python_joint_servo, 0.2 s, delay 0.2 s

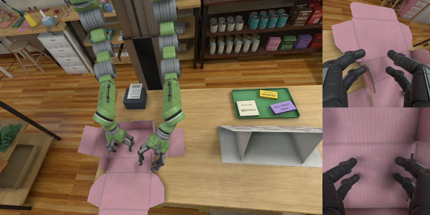R joints -16 32 43 27 35 -112 140, 667 -44 21, 18 1 -98, 4 -100 0, 70, tips 18 -43 146, 18 43 146, -18 43 147, -18 -43 147. L joints 4 28 43 35 58 -86 101, 767 116 103, 55 -48 -68, -28 -87 39, 40, tips 18 28 147, 18 -28 147, -18 -28 147, -18 28 147. Torso joints 648. Base. Camera 956 289 829, -54 -15 -83, -5 99 -14
right.servo_j([-0.271, 0.551, 0.748, 0.477, 0.603, -1.962, 2.439])
right.gripper.move(0.070)
right.move_thumb(0.018, -0.043, 0.146)
right.move_index(0.018, 0.043, 0.146)
right.move_middle(-0.018, 0.043, 0.147)
right.move_ring(-0.018, -0.043, 0.147)
left.servo_j([0.072, 0.489, 0.744, 0.616, 1.017, -1.500, 1.771])
left.gripper.move(0.040)
left.move_thumb(0.018, 0.028, 0.147)
left.move_index(0.018, -0.028, 0.147)
left.move_middle(-0.018, -0.028, 0.147)
left.move_ring(-0.018, 0.028, 0.147)
torso.move(0.648)
base.move(0.000, 0.000, 0.000)

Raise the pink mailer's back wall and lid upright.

right.servo_j([-0.276, 0.481, 0.743, 0.534, 0.558, -1.891, 2.408])
right.move_index(0.018, 0.042, 0.146)
right.move_middle(-0.018, 0.044, 0.149)
right.move_ring(-0.018, -0.049, 0.148)
left.servo_j([0.159, 0.781, 0.287, 0.446, 1.541, -1.363, 1.063])
left.gripper.move(0.029)
left.move_thumb(0.018, 0.021, 0.145)
left.move_index(0.018, -0.019, 0.145)
left.move_middle(-0.018, -0.019, 0.145)
left.move_ring(-0.018, 0.020, 0.145)
torso.move(0.646)
base.move(0.000, 0.000, -0.001)
